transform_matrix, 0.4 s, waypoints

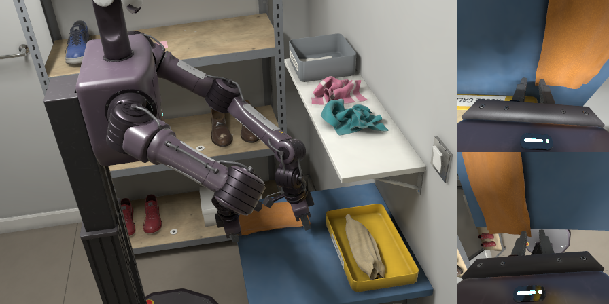R 298 -72 27, 7 26 -96, 1 -96 -26, 25. L 529 -69 27, 24 4 -97, 1 100 4, 25. Base. Camera 240 -1318 1207, 4 82 -57, 99 -12 -9
right matrix: 0.997 0.011 0.073 0.298 -0.009 -0.964 0.265 -0.072 0.073 -0.265 -0.962 0.027; gripper: 0.025
left matrix: -0.970 0.006 0.243 0.529 0.016 0.999 0.040 -0.069 -0.242 0.043 -0.969 0.027; gripper: 0.025
base: 0.000 0.000 0.000

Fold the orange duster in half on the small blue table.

right matrix: 0.963 -0.230 0.139 0.312 -0.263 -0.913 0.312 -0.081 0.056 -0.337 -0.940 0.055; gripper: 0.022
left matrix: -0.927 0.291 0.235 0.523 0.276 0.956 -0.098 -0.044 -0.253 -0.027 -0.967 0.054; gripper: 0.022
